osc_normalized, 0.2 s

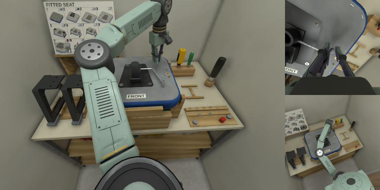R 823 -132 989, 3 -5 -100, 47 -88 6, 17. Base. Head -4 47. Camera 235 -6 1329, 68 -5 -73, -7 -100 0

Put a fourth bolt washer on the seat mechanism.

[0.141, 0.245, -0.045, 0.032, 0.037, 0.200, 0.75, 0.000, 0.000, 0.000, 0.000, 0.000]
